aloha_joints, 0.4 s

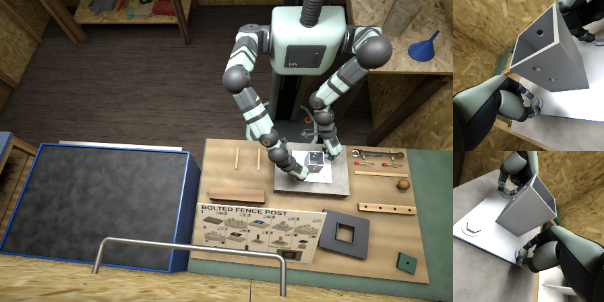R joints 114 9 37 81 4 -24 -71, 552 5 94, 0 -1 -100, 29 96 -1, 6, tips 13 25 104, 13 53 105, 6 36 60, -8 34 54. L joints 132 -8 36 119 55 2 61, 457 126 94, 0 -1 -100, -76 -65 1, 7, tips 11 -25 104, 13 -54 104, 5 -36 60, -8 -34 53. Torso joints 709. Base. Camera 889 -161 1136, -38 -12 -92, -10 99 -9
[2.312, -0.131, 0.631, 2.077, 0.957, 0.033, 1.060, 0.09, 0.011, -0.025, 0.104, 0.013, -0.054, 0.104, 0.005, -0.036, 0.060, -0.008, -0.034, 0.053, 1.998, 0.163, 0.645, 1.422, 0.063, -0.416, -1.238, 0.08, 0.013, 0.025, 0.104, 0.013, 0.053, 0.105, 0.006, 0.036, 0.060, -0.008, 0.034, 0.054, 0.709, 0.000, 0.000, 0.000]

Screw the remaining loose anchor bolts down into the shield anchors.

[2.303, -0.137, 0.645, 2.059, 0.986, 0.000, 1.093, 0.00, 0.014, -0.043, 0.098, 0.015, -0.041, 0.100, 0.005, -0.036, 0.055, -0.008, -0.034, 0.050, 1.987, 0.171, 0.663, 1.404, 0.074, -0.450, -1.282, 0.00, 0.014, 0.043, 0.098, 0.015, 0.039, 0.100, 0.006, 0.037, 0.055, -0.008, 0.035, 0.050, 0.708, 0.000, 0.000, 0.000]
